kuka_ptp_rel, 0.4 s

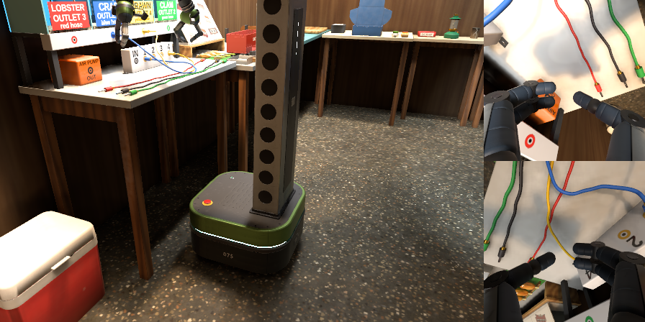R joints -22 -7 93 -24 -111 -22, 393 -164 914, 24 -7 -97, 69 71 13, 23, tips 0 -21 130, 12 20 130, -12 20 131. L joints -2 -8 99 -28 -108 -42, 412 263 944, 23 3 -97, -72 68 -15, 23, tips 0 21 129, 12 -20 131, -12 -20 131. Torso joints 837. Base. Camera -531 1355 1108, 35 -84 -42, -92 -39 1

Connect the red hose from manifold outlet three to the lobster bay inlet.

R: PTP_REL {A1 12.61, A2 0.94, A3 -2.18, A4 1.53, A5 -0.27, A6 3.31}
L: PTP_REL {A1 8.78, A2 2.11, A3 -7.07, A4 2.39, A5 0.74, A6 8.57}
L: GRIP(23.5)
